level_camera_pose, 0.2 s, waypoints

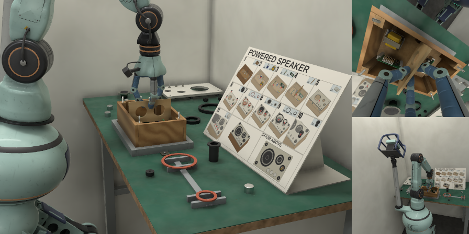R -76 372 1231, -2 100 6, -32 -7 95, 15, tips 0 -8 146, 17 9 147, -16 10 148. Base. Camera 481, 0 32 95, 100 0 0
R481593558498600506468493595015t500500500i500500500m500500500 B500500500

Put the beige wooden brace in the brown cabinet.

R481594558498600506468493595000t500507496i500495499m502495499
